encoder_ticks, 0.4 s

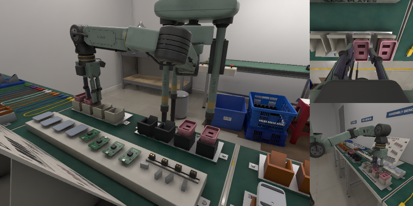R joints -6 107 81 109 71 92 88, 510 -354 49, 0 0 -100, -22 -98 0, 41. Torso joints 618. Base. Camera 1068 118 309, -87 -29 -39, -32 95 1
1977,3268,2970,3292,2854,3098,3046,41,618,0,0,2048

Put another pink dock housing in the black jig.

1970,3304,2916,3259,2803,3145,3063,35,618,0,0,2048
